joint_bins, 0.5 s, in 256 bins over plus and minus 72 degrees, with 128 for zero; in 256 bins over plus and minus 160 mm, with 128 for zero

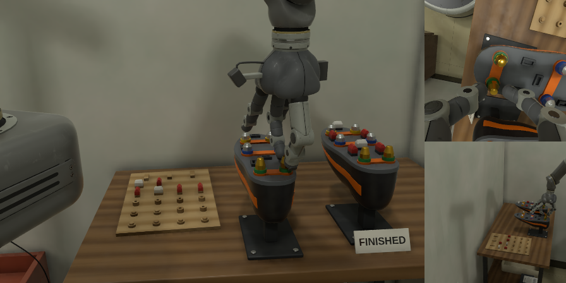R joints 33 30 9 114 -13 41 -73, 519 -202 189, 5 3 -100, 78 62 6, 21, tips 0 -24 176, 30 122 159, 0 20 178, -30 124 157. Torso joints 791. Base. Camera -159 -379 427, 86 40 -30, 41 -91 -3

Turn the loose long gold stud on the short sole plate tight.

147 134 152 122 104 140 36 34 128 128 128 128 128 128 128 128 128 128 128 128 128 128 128 128
